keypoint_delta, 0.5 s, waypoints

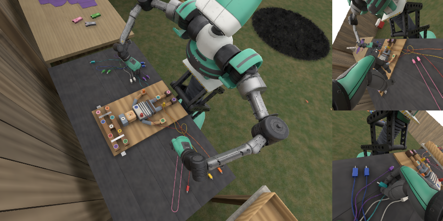R -104 925 790, 2 100 5, 92 0 -39, 2, tips 22 34 125, 21 58 126, 5 44 116, -9 32 67, -20 35 61. L 136 707 176, -20 98 -1, 4 0 -100, 9, tips 21 -30 124, 21 -63 125, 5 -44 116, -9 -33 67, -20 -34 60. Base. Camera 928, 11 88 46, 99 -12 0

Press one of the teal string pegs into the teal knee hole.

R500490500504500498496500502t501509497i499492497m500500500r500500500l501500501 L499499500501500496501500505t500500500i500500500m500500500r500500501l501500500 B500500500
